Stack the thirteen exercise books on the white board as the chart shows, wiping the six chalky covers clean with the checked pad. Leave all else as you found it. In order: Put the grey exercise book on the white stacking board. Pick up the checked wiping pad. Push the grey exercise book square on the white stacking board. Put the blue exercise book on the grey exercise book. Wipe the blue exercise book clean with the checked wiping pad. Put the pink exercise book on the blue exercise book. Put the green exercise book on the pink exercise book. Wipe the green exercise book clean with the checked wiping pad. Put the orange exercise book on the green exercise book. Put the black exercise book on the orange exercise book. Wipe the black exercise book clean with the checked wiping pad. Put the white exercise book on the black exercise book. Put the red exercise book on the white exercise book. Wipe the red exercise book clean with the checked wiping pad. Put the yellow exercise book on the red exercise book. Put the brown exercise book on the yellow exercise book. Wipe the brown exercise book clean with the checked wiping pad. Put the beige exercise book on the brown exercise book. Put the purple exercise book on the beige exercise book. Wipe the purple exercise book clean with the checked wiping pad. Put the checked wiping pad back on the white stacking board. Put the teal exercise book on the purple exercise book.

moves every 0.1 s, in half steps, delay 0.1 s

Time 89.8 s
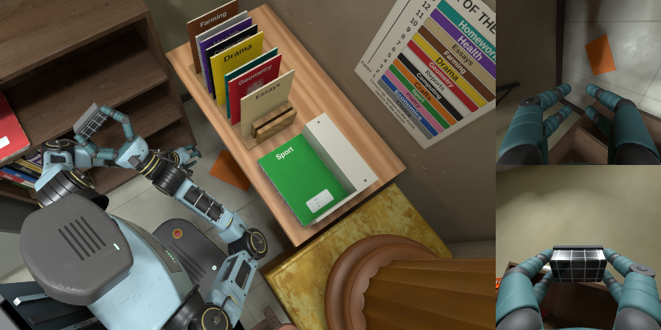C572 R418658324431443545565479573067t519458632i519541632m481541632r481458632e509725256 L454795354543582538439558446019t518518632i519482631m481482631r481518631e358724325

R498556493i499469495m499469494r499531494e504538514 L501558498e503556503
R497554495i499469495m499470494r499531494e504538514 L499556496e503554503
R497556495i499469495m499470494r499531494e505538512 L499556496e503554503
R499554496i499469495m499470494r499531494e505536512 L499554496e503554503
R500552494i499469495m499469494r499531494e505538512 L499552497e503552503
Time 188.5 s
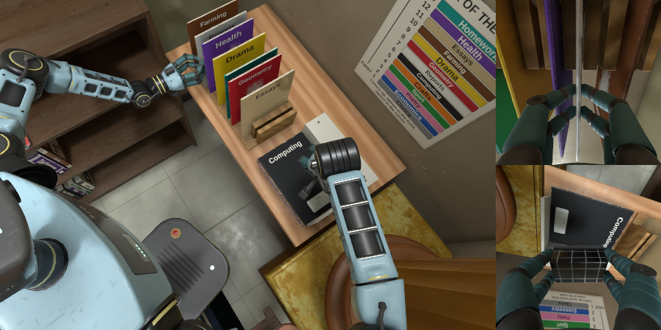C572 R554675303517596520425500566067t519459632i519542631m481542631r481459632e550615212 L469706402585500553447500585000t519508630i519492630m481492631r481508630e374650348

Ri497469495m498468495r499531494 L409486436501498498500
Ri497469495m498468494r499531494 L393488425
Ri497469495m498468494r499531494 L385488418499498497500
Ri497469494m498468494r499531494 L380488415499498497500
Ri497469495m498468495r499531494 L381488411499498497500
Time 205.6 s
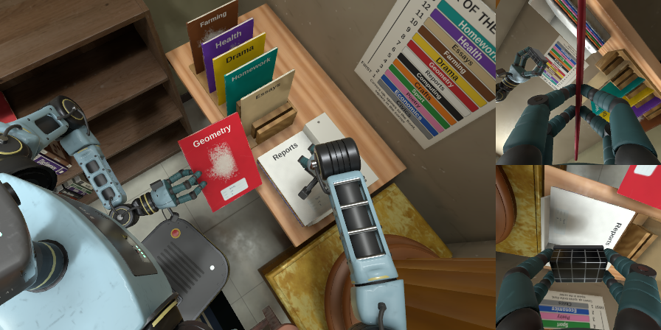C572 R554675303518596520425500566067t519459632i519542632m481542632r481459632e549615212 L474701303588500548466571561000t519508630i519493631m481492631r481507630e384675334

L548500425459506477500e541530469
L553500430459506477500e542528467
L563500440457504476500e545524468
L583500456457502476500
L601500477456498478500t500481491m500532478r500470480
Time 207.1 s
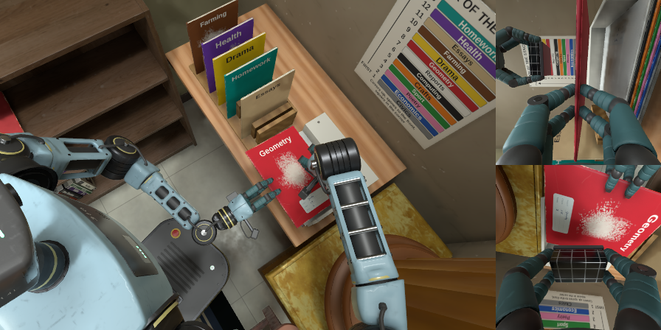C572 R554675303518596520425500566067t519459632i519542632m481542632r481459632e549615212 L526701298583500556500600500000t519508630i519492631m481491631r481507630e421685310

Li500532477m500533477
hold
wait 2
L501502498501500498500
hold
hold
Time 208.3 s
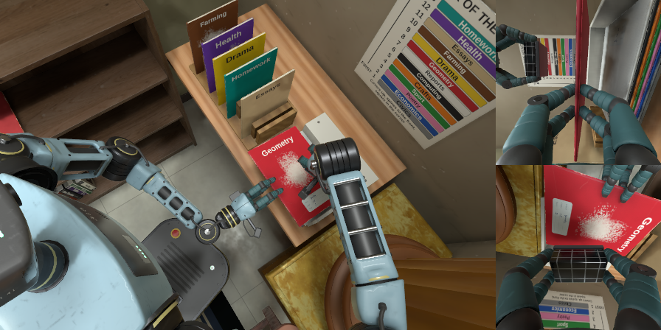C572 R554675303518596520425500566067t519459632i519542632m481542632r481459632e549615212 L527704299583500556500600500000t519508630i519492631m481491631r481507630e422685309

L516570495498500508500
Rt499518498m501469494r501531494 L514570496496500507500
Rm501469494r501531494 L509566497496502505500
Rm501469494r501531494 L507562498496502505500
Rm501468494r501531494 L503550497497504503500
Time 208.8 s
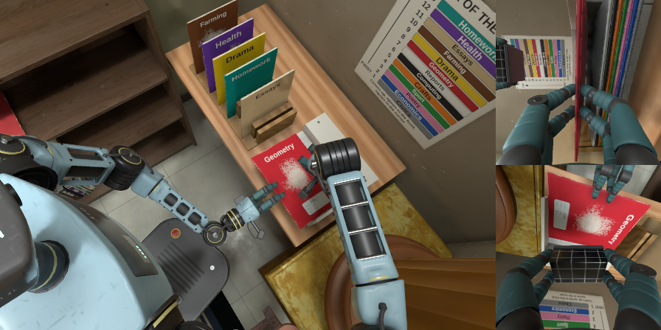C572 R554675303518596520425500566067t518459632i519542632m481542632r481459632e549615212 L530716299583504556496600497000t519508630i519492631m481492631r481507630e424686303

L503538497499504504500t500486494i500526484m500526484r500477486
L501522496t500495498i500509496m500509496r500491496
L501512496t500501500i500499500m500498500r500501500
Lt500503499i500496500m500496500r500502499
Lt500504499i500495500m500495500r500504499
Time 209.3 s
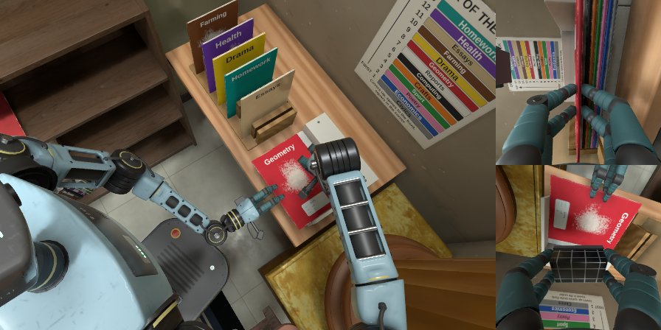C572 R554675303518596520425500566067t518459632i519542632m481542632r481459632e549615212 L530722298584506554495600497003t519510631i519490631m481490631r481510631e425686301

Lt500507500i500492500m500492500r500507500
Li500494500m500494501
Lm500496500
L497502495m500499500
L478502483e489502515
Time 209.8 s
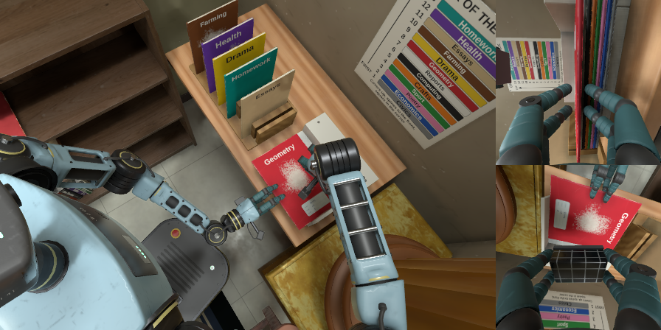C572 R554675303518596520425500566067t518459632i519542632m481542632r481459632e549615212 L530722298584506554494600497017t519517631i519483631m481483631r481516631e425686301

L457500470e475508520
L457482470500502500500
L475466480500504500500
L506468500
L535482517
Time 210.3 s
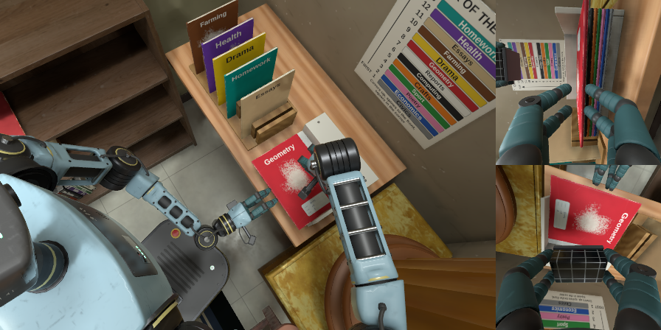C572 R554675303518596520425500566067t518459632i519542632m481542632r481459632e549615212 L525718295585507553494600496018t519517631i519483631m481483631r481517631e421687305

L545494522
L544498520
L527500513
L515500505
hold
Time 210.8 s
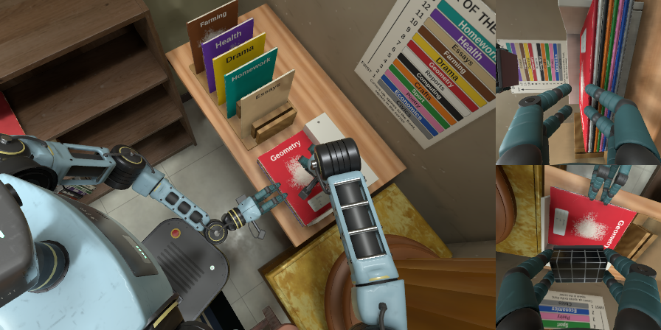C572 R554675303518596520425500566067t518459632i519542632m481542632r481459632e549615212 L532717298585507553494600497018t519517631i519483631m481483631r481517630e425685304

hold
Lr500500501
hold
hold
R499506497 L495500494r500501502
R496512499 L486498490i500501500m500501500r500501501
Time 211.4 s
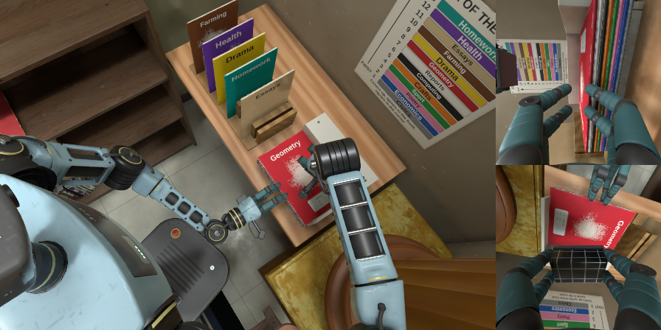C572 R554675303518596520425500566067t518459632i519542632m481542632r481459632e549615212 L532717298584507553494600496018t519517631i519483631m481483631r481516630e425685304

R489522501 L473494492504500501500t500496499i500508497m500508497r500494498
R482532503 L459488498508500502500t500490497i500517494m500516494r500484494
R473544506500498500500 L448482520515498507500t500485494i500523489m500523489r500477489e463500551
R467558511 L442482545522496511500t500501501i500500501m500500501r500499501e455494566
R462572515 L438486573529496515500t500506503i500490504m500491504r500508503e446484582
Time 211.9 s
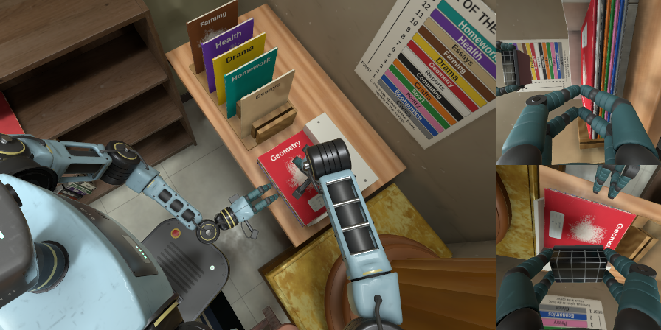C572 R551680305518596520425500566067t518459632i519542632m481542632r481459632e550616214 L525715299584507554492600501000t519508628i519496626m481495627r481506627e421686307

R456586520 L431490594536498519500r500508503e434478591
R449596522 L426494605539500523500e426468597
R442604524 L424494611541500523500e423462593
R440610524 L428494605541502523500e426456584
R443610522 L434494599541502523500e431454573
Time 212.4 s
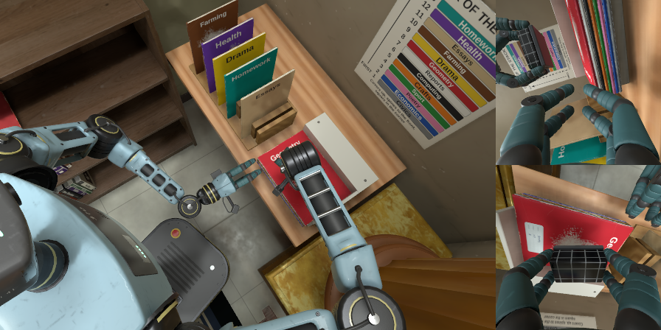C572 R542698310518596520425500566067t518459632i519542632m481542632r481459632e549622223 L511713319583505555478594525012t519514631i519486630m481486631r481514631e408682324

R458602514 L439492588543502524500e439454563
R476586503 L444492581543500524500e444454554
R506556475 L447490576542500526500e448454547
R529530446 L450490573542500526500e452454542
R552512420 L450490573542500526500
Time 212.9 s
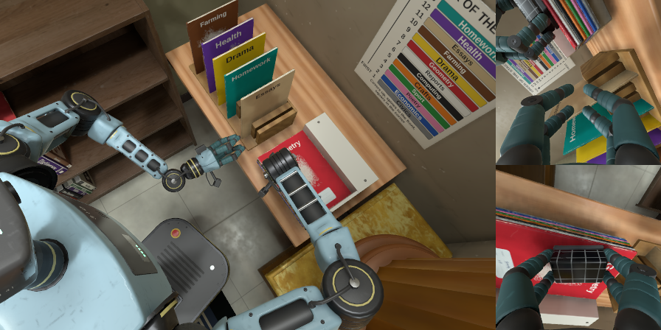C572 R536715312517596520425500566067t518459632i519542632m481542632r481459632e547630231 L498711337583504555463578551012t519514631i519486631m481486631r481514631e395673336

R569512410498502499500 L451492571543500524500
R580510437498508499500i499468495m500468495 L453492571540500525500
R587510475498514499500 L452492573540500525500
R599510520498522499500e490510547 L452490573540500525500
R611510549498528499500i499468494e482516578 L452492575542500526500e458454521
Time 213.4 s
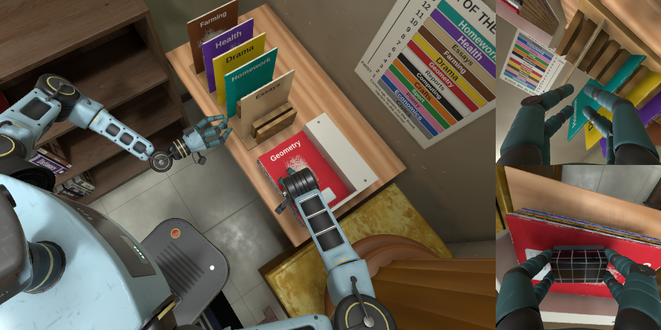C572 R549715301519596520427500569067t518459632i519542632m481542632r481459632e550629219 L488709352583502556452553570012t519514631i519486631m481486631r481514631e386665342

R611510561500530500500i499468494e475522595 L452492575542500526500e463456518
R599508560500528500500i499468495 L452492575540500525500
R557490539500516500500i499468495 L453492571539500524500
R511474518500504500500i499468495 L458492569537500522500
R457470504501492498500i499468494 L468492563532500518500
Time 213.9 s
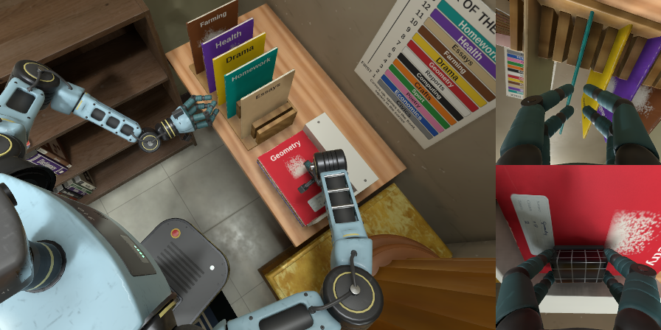C572 R567715312521597516440500580067t518459632i519542632m481542632r481459632e547631229 L478707368583501555446522581012t519514631i519486631m481486631r481514631e377657346

R415474497501484498500i499468494 L477494554527500515500
R386486496501480498500i499468494 L486494540518500510500
R375496497500476500500i499468494 L493498529512498508500
R379502500500478500500i499468494
R391510500499478502500i499468494e483500547 L500500506
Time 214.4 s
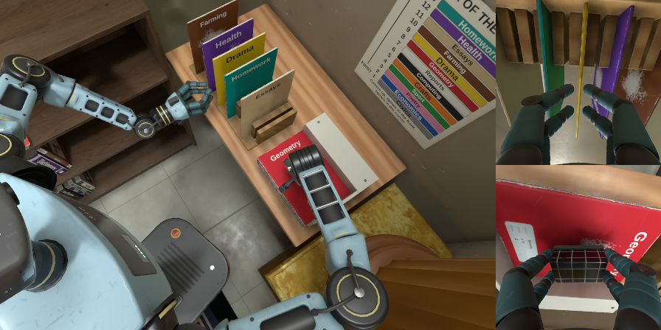C572 R548711313520596518431501572067t518459632i519542632m481542632r481459632e548628229 L474706378583499556445504583012t519514631i519486631m481486631r481514631e373653346

R420524496499484502500i499468494 L501500498
R451538497i498468494
R493534508500502500500i498468494
R532522525500510500500i498468494
R570512545500520500500i498468495
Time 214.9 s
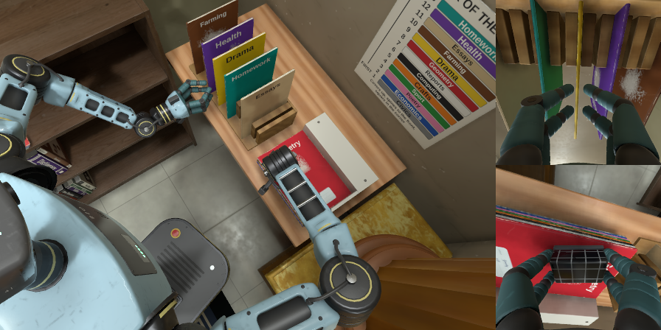C572 R536715314518596520426500567067t518459632i519542632m481542632r481459632e546629233 L474706379583500556444503583012t519514631i519486631m481486631r481514631e373653346

R597512559500526500500i498468495
R606510562500528500500i498468495
R604510551500526500500i498468495
R592510514500520500500i498468495
R584510473500514500500i498468495
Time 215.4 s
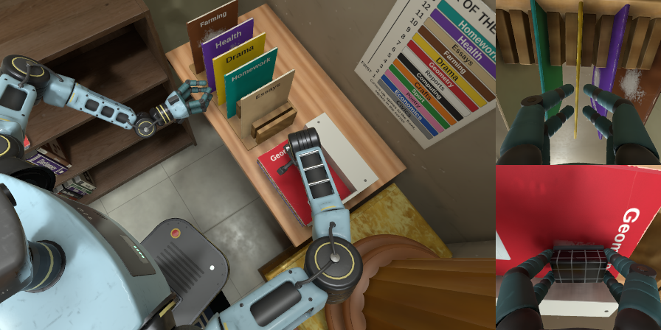C572 R553715326520596516437500578067t518459632i519542632m481542632r481459632e542633241 L474706379583500556444503583012t519514631i519486631m481486631r481514631e374653346

R576510436i498468494
R571504413i498468494
R547472422500500500500i498468494e521478460
R521432446500496500500t501518498i498468494
R492392464500490500500i498468494
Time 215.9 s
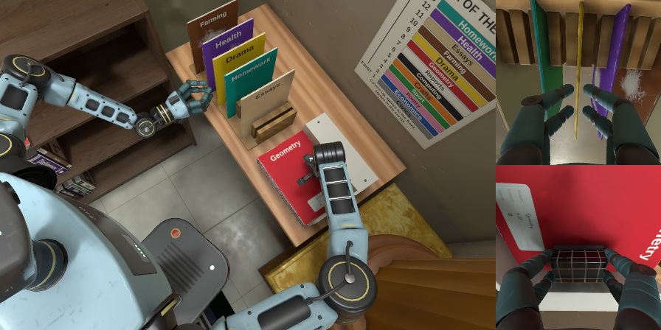C572 R566714315521596516440500580067t518459632i519542632m481542632r481459632e546633233 L475706379583500556444503583012t519514631i519486631m481486631r481514631e373653346

R473370466498486499500i498468494
R460364460498480499500i498468494
R455368455500478500500i498468494
R454378452500476500500i498468494
R458390454500478500500i498468494
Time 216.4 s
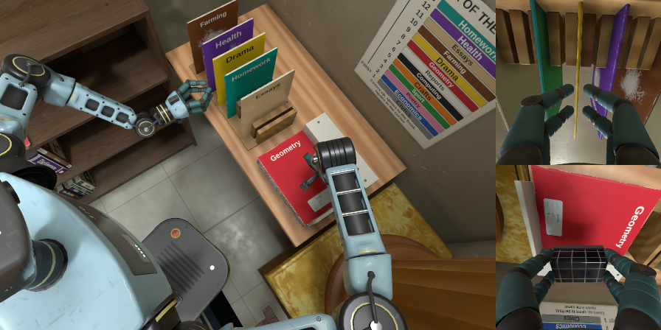C572 R559686308519596519430500572067t519459632i519542632m481542632r481459632e550619218 L474706379583500556444503583012t519514631i519486631m481486631r481514631e373653346

R466414462498482499500i498468494
R475438473497488501500i498468494
R486466483i498468494
Ri498468494
Ri498468494
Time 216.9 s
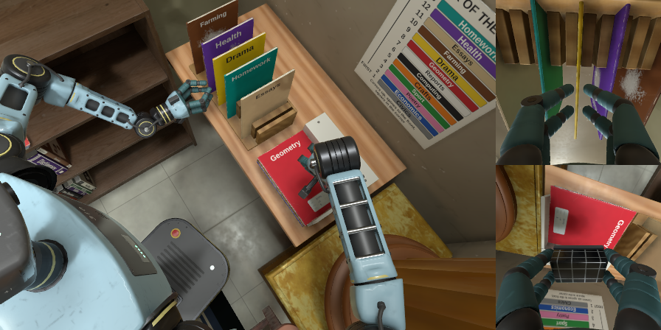C572 R554674304518596520425500566067t519459632i519542632m481542632r481459632e550615212 L474706379583500556444503583012t519514631i519486631m481486631r481514631e373653346

Ri498468494
Ri498468494
Ri498468494
Ri498468494
Ri498468494
Ri499468494
Ri499468494 L500498494
Ri499468494
Ri499468494
Ri499468494
Ri499468494 L501500496
Ri499468494
Ri499468494 L514500502502500501500
Ri499468494 L536500513505496504500
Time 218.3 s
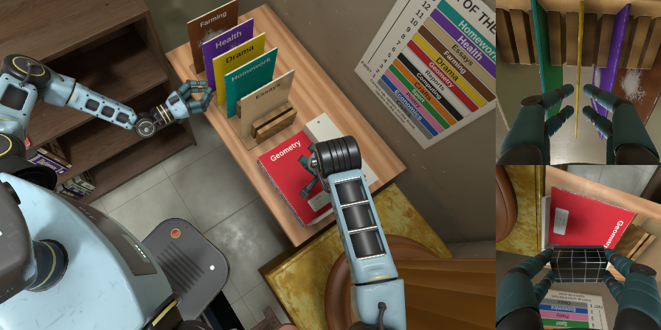C572 R554674303517596520425500566067t519459632i519542632m481542632r481459632e550615212 L474706379583500556444503583012t519514631i519486631m481486631r481514631e373653346

Ri499468494 L552500522507494504500
Ri499468494 L552500527e556512507
Ri499468494 L542498521t500495500i500504500m500505500r500496500
Ri499468494 L525498514
Ri499468494 L515498507t500495500m500505500
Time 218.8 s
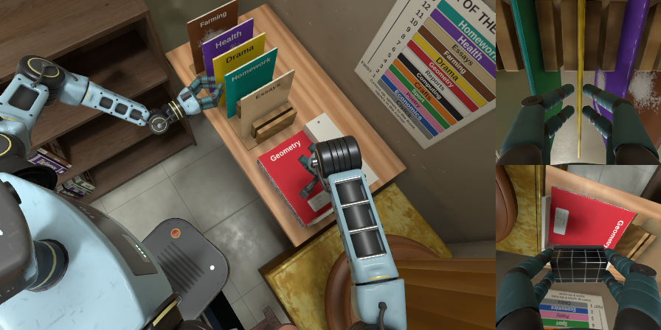C572 R554674304517596520425500566067t519459632i519542632m481542632r481459632e550615212 L483706383581499558442500581009t519512631i519487631m481488631r481513631e381655347

Ri499468494 Lt500501500i500504500m500505500r500496500
Ri499468494 Lm500505500r500496500
Ri499468494 Li500504501m500499500r500501501
Ri499468494 Lt500496498i500504498m500506497r500495497
Ri499468494 Lt500487494i500516491m500519490r500481490
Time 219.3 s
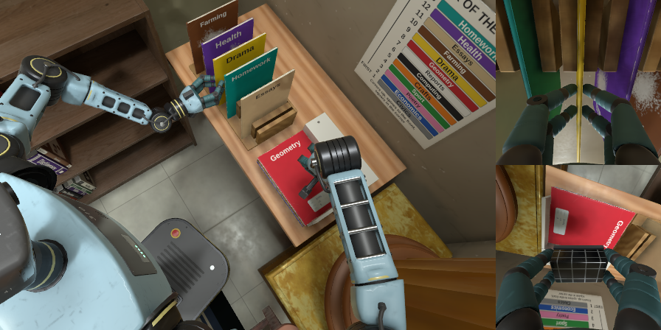C572 R554674303518596520425500566067t519459632i519542632m481542632r481459632e550615212 L484706384581499558442500581004t519512631i519492631m481491632r481511632e382655347

Ri499468494 L495498494t500479490i500527482m500529482r500470482
L483494486t500478488i500530479m500532478r500468479
L466490475m500531479
L447486461498500499500t500480489
L424484447
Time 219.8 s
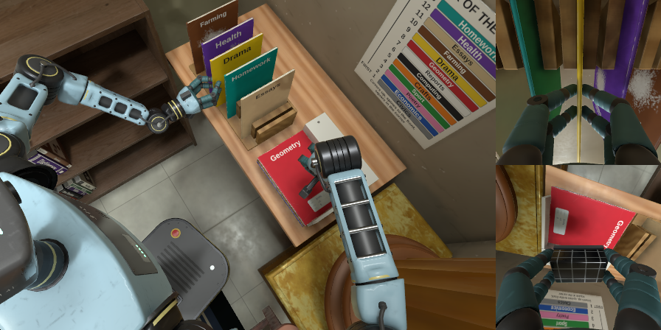C572 R554674304517596520425500566067t519459632i519542632m481542632r481459632e550615212 L481706383581500558442500581000t519509630i519493630m481493630r481509630e380654347

R500500494 L405484435499502497500
L391486425e422472482
L384490420501504498500e421468478
L383490418e422464474
L382490415501504498500
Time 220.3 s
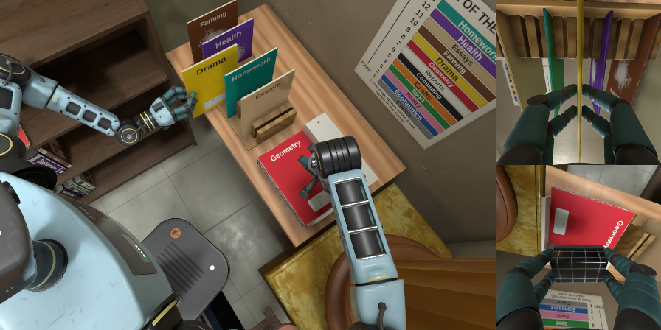C572 R554674303517596520425500566067t519459632i519542632m481542632r481459632e550615212 L461703370582501557443501582000t519509630i519493630m481493630r481509630e364649344

L396490409495504494500
L418492406491504489500
L457494401482506484500
L500498399475506480500
L534500397466506475500
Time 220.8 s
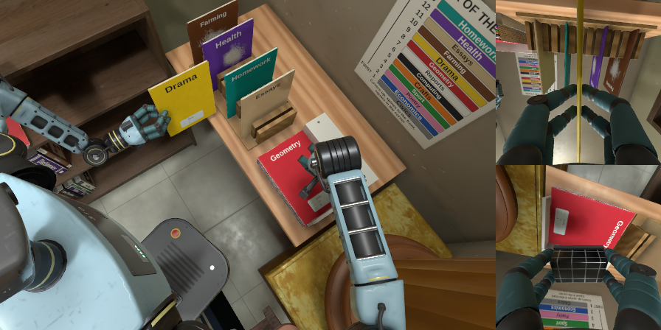C572 R554673303518596520425500566067t519459632i519542632m481542632r481459632e550615212 L444701352583501555445509583000t519509630i519493630m481493630r481509630e351643338

L555500396462506474500
L563500396460506473500e560558516
L566498395458506472500
L568500395458508472500
L568500395458508474500
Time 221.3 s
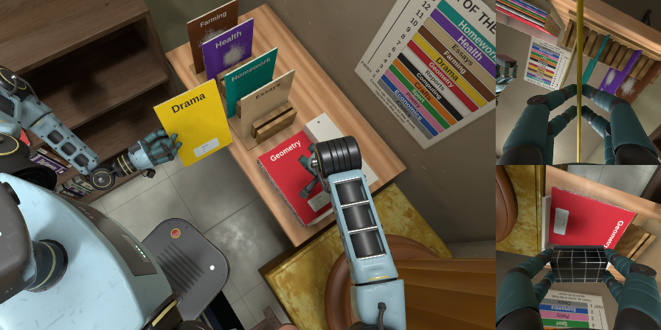C572 R554674303518596520425500566067t519459632i519542632m481542632r481459632e550615212 L455701332585500552452541578000t519509630i519493630m481493630r481509630e360654340

L568500395458508474500
L565498397458506474500e569564486
L565500397458506474500e572562478
L565500397459506477500e571558474
L565500397457508476500e568556464
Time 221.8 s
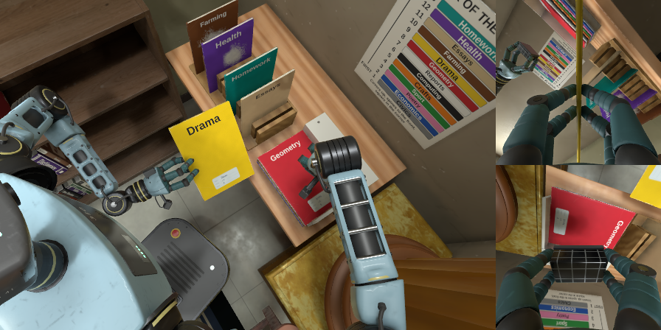C572 R554674303518596520425500566067t519459632i519542632m481542632r481459632e550615212 L469701312587500549465570562000t519509630i519493630m481493630r481509630e375670337

L565500397457508476500e565552459
L570500402457506476500i500529480m500531478r500469480e564548455
L576500408457506476500e567544452
L591500428456502478500e569536452
L608500449458500479500e574528456
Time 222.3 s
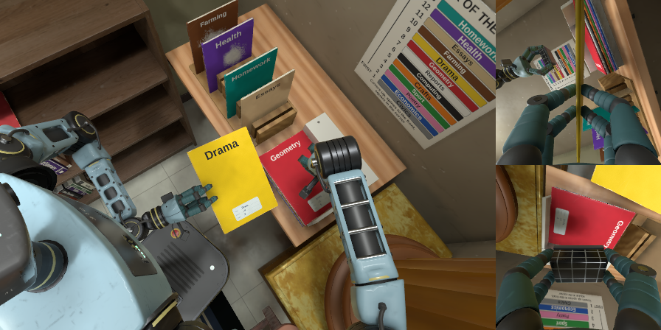C572 R554674303518596520425500566067t519459632i519542632m481542632r481459632e550615212 L485701291589500546482591536000t519509629i519493630m481493630r481509630e394684324

L623500481460496479500e577516461
L631502509464492481500e576506469
L631500530468490482500e575496475
L628500539474488484500e574492479
L615500542477488487500e567488481
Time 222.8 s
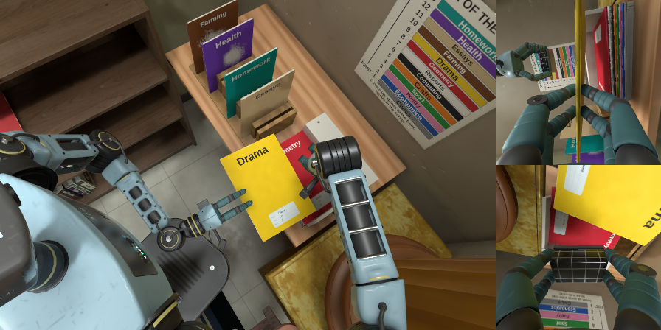C572 R554674303518596520425500566067t519459632i519542632m481542632r481459632e549615212 L508701291586499550493599513000t519509629i519493630m481493630r481509630e407687315

L598500536481490488500e557486484
L575502529486492491500
L552502520489496495500
L531502514
hold
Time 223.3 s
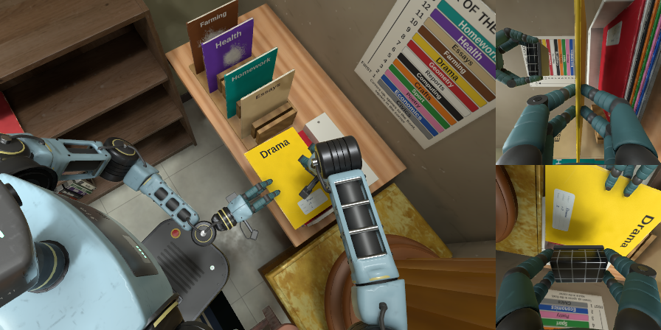C572 R554674303518596520425500566067t519459632i519542632m481542632r481459632e549615212 L525701298583500556500600501000t519508629i519493630m481493630r481509630e420686309

Rt499518498m501468494r501531494 L506500502t500481490m500532477
Rm501468494r501531494 L503500499501500498500
Rm501468494r501531494
Rm501468494r501531494
hold
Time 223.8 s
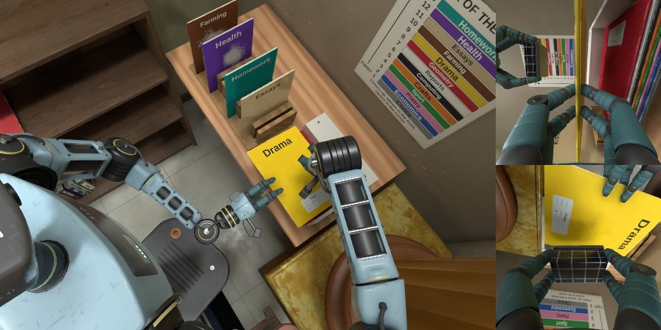C572 R554674303517596520425500566067t518459632i519542632m481542632r481459632e550615212 L527701299583500556500600500000t519509629i519493630m481493630r481509630e421685309

hold
hold
L499502497
L499504497
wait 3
L503510497
L508520496499500502500
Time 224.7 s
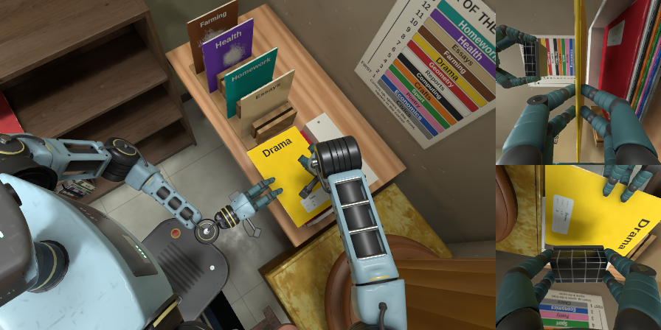C572 R554674303517596520425500566067t518459632i519542632m481542632r481459632e550615212 L526701299583500556500600500000t519509629i519493630m481493630r481509630e421685309

L514538494499498504500
L519554491498498506500
L519562493496498505500
L514564494496500505500
L509560497496502505500
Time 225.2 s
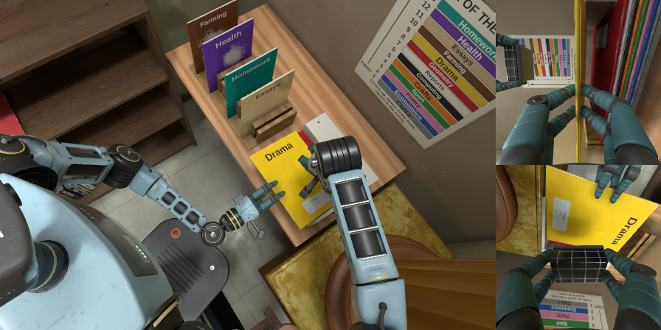C572 R554674303518596520425500566067t518459632i519542632m481542632r481459632e550615212 L529710298582503557497600499000t519509629i519493630m481493630r481509630e423686305

L507556498496502505500
L505546497
L504534495499502504500t500486493i500523486m500526483r500476486
L502522494t500495498i500508496m500509495r500491496
Lt500501500i500499500m500499500r500501500
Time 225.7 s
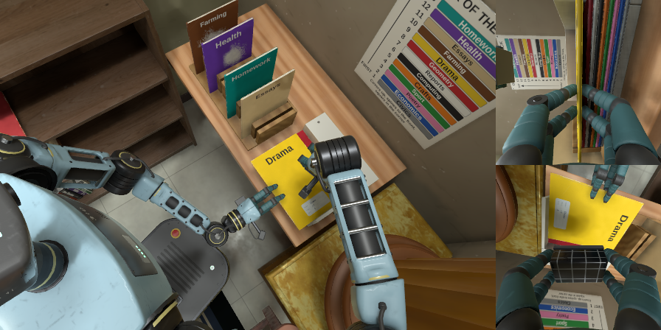C572 R554673303518596520425500566067t518459632i519542632m481542632r481459632e549615212 L531720298582506556495600497000t519509630i519493630m481494630r481510630e425686300

L502506494499502502500t500503500i500497500m500496500r500503500
Lt500505500i500495500m500495500r500505500
Lt500506500i500492500m500491500r500506500
Lm500493500
Lt500502501
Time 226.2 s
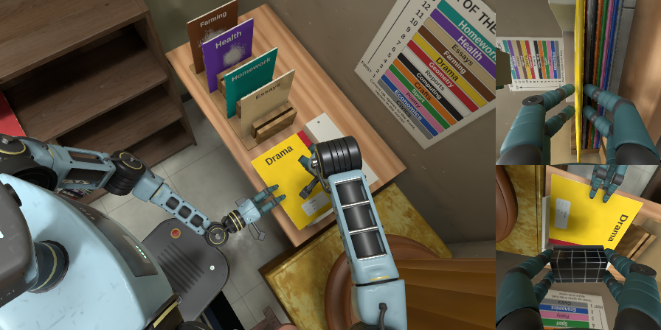C572 R554674303517596520425500566067t518459632i519542632m481542632r481459632e549615212 L531720298583507555494600496013t519515630i519486630m481486631r481515631e425686300

L495502496t500501501
Ri499468494 L476502482e486504517
Ri499468494 L456500467e473510521
Ri499468494 L455484469500504500500e467508534
Ri499468494 L470468482500508500500
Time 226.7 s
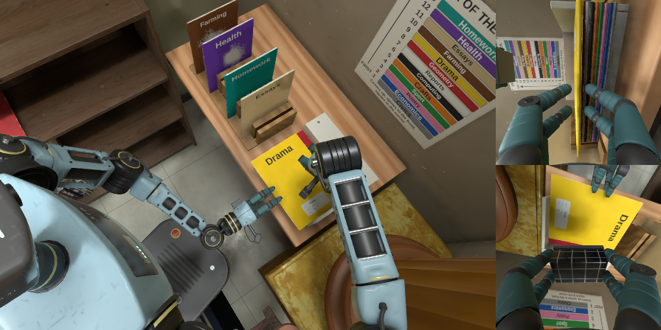C572 R554674303517596520425500566067t518459632i519542632m481542632r481459632e549615212 L527720295583507555494600496018t519517631i519483631m481483631r481517631e423687301

Ri499468494 L505470506
Ri499468494 L533482521
Ri499468494 L547494525
Ri499468494 L544500520
Ri499468494 L530500511
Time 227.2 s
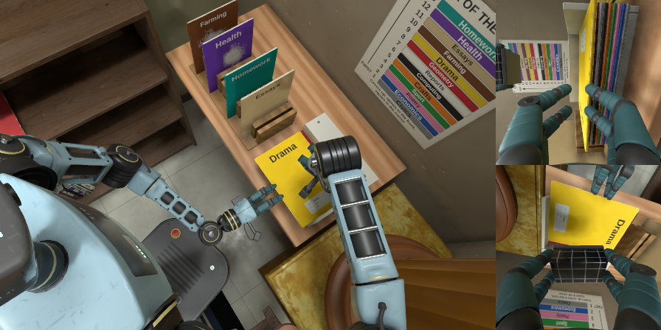C572 R554674303517596520425500566067t518459632i519542632m481542632r481459632e549615212 L530716298585507553494600496018t519517631i519483631m481483631r481517631e423686305

Ri499468494
Rt501518498i499468494 L506500500
Ri499468494 Li500500501m500500501r500500501
Ri499468494
Ri499468494
Ri499468494
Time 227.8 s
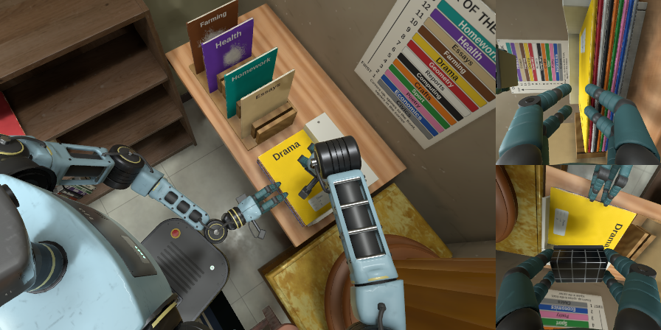C572 R554673303518596520425500566067t519459632i519542632m481542632r481459632e549615212 L532716298585508553493600496018t519517631i519483631m481483631r481517630e424685304

Ri499468494
Ri499468494 L501500498
Ri499468494 L492500491
Ri499468494 L480496492503500499500t500498500i500504499m500504499r500498500
Ri499468494 L464490493506500502500t500494498i500511496m500511496r500491497
Ri499468494 L450484512513498504500t500489496i500517493m500517493r500484494
Ri499468494 L442482539520496510500t500501500i500499500m500499500r500501500e454496561
